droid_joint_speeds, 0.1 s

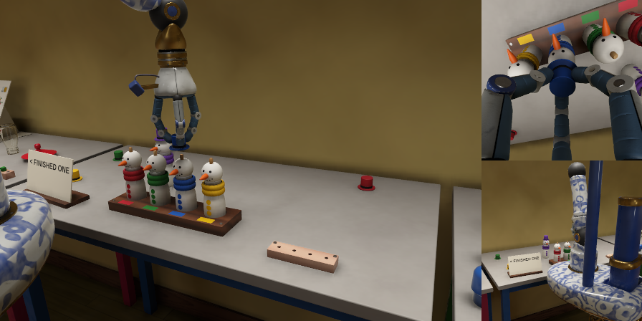R joints 20 17 -36 112 12 55 -83, 312 -312 189, 0 1 -100, 93 36 0, 24, tips 0 -19 146, 18 10 146, -16 9 146. Torso joints 473. Base. Camera -455 -538 392, 94 12 -31, 11 -99 -4

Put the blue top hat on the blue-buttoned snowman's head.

[0.03, 0.07, 0.02, -0.01, 0.05, -0.04, -0.03, 0.94, 0.000, 0.000, 0.000, 0.000, 0.000, 0.000, 0.000, 0.000, 0.000, 0.000, 0.000, 0.000, 0.00]
